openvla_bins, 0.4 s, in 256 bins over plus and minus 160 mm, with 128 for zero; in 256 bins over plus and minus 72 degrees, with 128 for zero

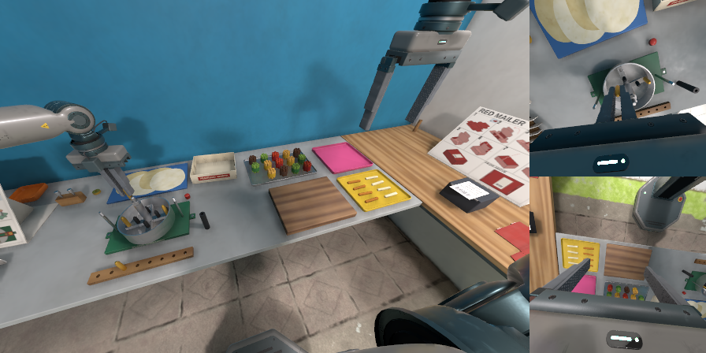R 301 -135 424, 0 75 66, -96 18 -21, 128. L -470 51 600, 1 75 66, 99 -8 8, 12. Base. Camera 600, 0 -75 -67

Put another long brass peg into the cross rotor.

128 128 128 128 128 128 255 135 138 160 128 118 120 1 128 128 128
